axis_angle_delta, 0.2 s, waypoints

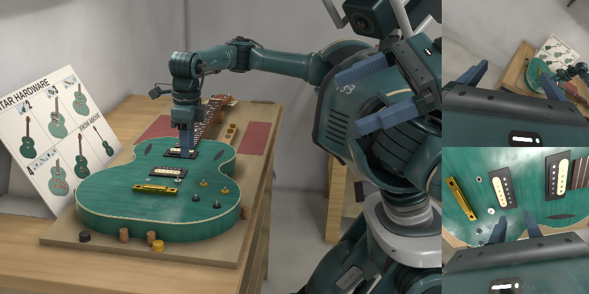R 447 -119 135, 0 0 -100, -17 -99 0, 38. L 180 347 411, 89 -7 -46, 4 -97 24, 110. Base. Camera 357 994 616, 1 -92 -39, -100 -1 1

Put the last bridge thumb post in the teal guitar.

right position: -1.6 -5.1 0.4; rotation: 0.00 0.00 1.00 9.5
left position: 0.0 0.0 0.0
base: 0.0 0.0 0.0
